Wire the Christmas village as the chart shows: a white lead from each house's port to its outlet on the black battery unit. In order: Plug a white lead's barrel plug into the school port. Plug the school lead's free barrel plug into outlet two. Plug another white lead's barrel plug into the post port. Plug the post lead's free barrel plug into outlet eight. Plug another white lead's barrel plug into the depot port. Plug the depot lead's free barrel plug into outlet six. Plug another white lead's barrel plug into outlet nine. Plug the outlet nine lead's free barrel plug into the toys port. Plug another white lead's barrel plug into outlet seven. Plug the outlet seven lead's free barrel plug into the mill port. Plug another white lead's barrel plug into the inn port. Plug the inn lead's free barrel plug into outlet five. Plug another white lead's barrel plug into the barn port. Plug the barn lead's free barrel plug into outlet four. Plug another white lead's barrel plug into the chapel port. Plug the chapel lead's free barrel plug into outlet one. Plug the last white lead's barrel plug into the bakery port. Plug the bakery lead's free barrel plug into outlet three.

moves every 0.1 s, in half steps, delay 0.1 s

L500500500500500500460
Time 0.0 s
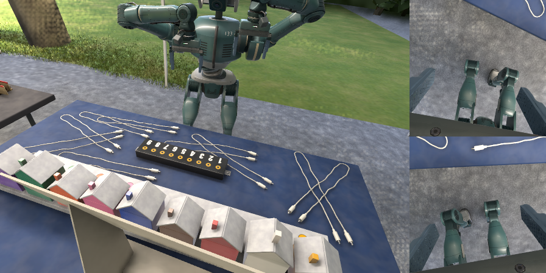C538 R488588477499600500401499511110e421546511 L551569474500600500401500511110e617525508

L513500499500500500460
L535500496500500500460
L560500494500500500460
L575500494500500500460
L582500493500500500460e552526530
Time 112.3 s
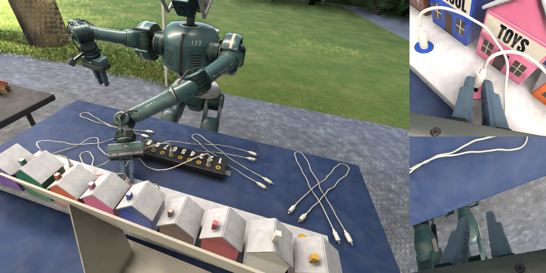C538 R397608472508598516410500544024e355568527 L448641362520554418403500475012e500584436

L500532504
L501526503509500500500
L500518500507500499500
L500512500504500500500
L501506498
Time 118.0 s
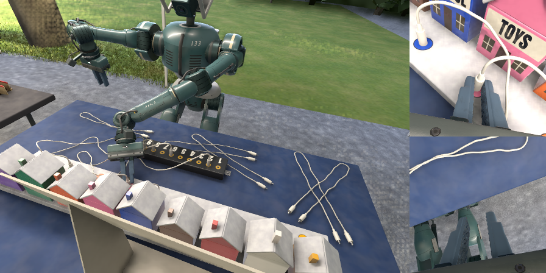C538 R397608471508598516410500544024e355568527 L448642363520557420403500476011e501583435

hold
L501496498498500499513
hold
L499500502
hold
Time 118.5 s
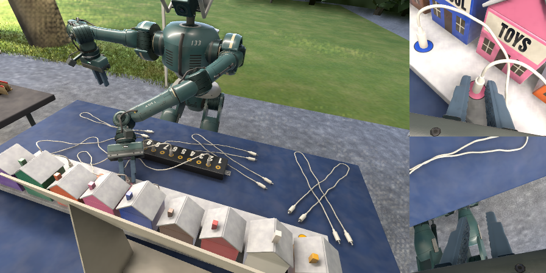C538 R397608471508598516410500544024e355568527 L448641362520556420403500476024e501583435

L496492514
L493476532
L489450543502500501500
L489424545505502502500
L493408541514504504500e525428487
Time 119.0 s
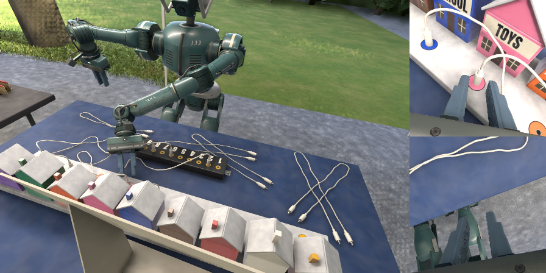C538 R397609471508598516410500544024e355568527 L446634369519557420403500477024e504574433

L502402534520506504500e538422488
L526412529523508503500e560430483
L557432530524508504500e589440478
L581458529526508505500e609458476
L597480528526508505500e620470481
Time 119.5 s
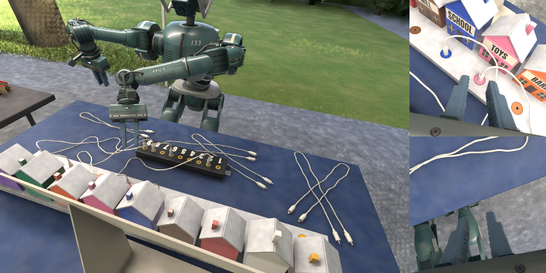C538 R397609471508598516410500544024e355568527 L454612378511571431401500483024e524557428

L604494527525508502500
L609500526525508502500
L606502527527508503500
L606502527528508501500
L607502526523506502500e608500524
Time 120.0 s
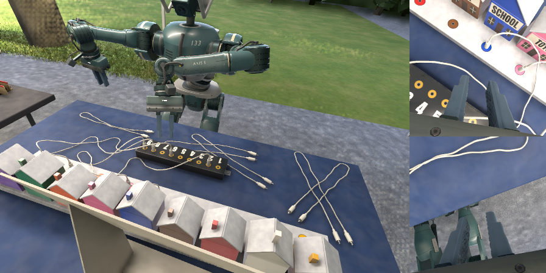C538 R397608471508598516410500544024e355568527 L482610386504585448400499491024e557556428

L609502526515504500500
L606502527
L606502527
L601502525503500499500
L591502523
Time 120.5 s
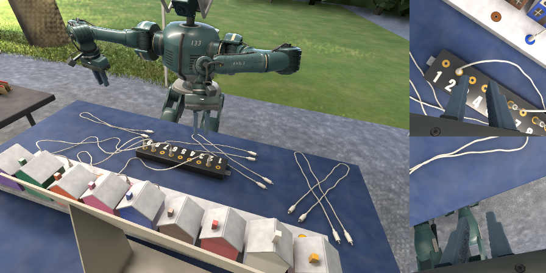C538 R397609471508598516410500544024e355568527 L511610393502590456400500494024e584559439

L571500518
L553500513
L532500507
L514502504
hold
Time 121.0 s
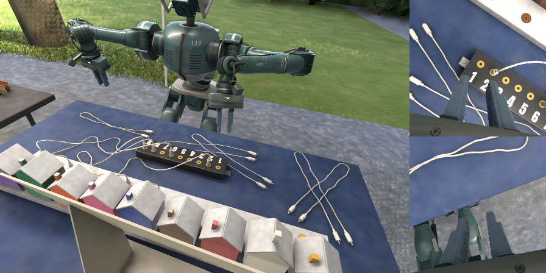C538 R397608471508598516410500544024e355568527 L526610396503590456400500494024e595562447

hold
hold
hold
B500503500
B500507500
B500510500
